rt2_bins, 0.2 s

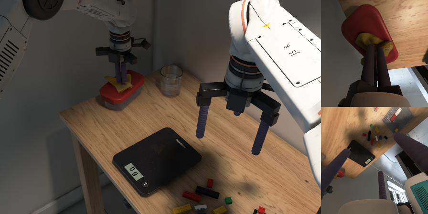R 592 26 282, 0 0 -100, 0 -100 0, 116. L 646 530 87, 0 0 -100, 0 -100 0, 9. Camera 161 -252 775, 48 57 -66, 78 -62 3

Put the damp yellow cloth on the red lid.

0 128 128 128 128 128 128 0 128 128 128 128 128 128 245
